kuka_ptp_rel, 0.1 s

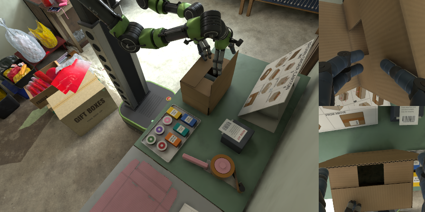R joints -18 29 81 31 -83 111, 660 8 324, 23 -4 -97, -8 -100 2, 126, tips 0 -76 146, 12 74 146, -12 74 147. L joints -9 -7 106 6 -86 -26, 529 86 223, 66 -47 -58, -47 34 -82, 24, tips 0 21 145, 12 -20 147, -12 -20 147. Torso joints 790. Base. Camera 860 -634 1007, -41 37 -84, 82 55 -16

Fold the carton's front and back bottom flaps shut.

R: PTP_REL {A1 0.88, A2 2.95, A3 -5.92, A4 0.99, A5 0.98, A6 -1.77}
L: PTP_REL {A1 0.01, A2 0.05, A3 -0.08, A4 0.01, A5 0.00, A6 -0.01}
L: GRIP(34.0)
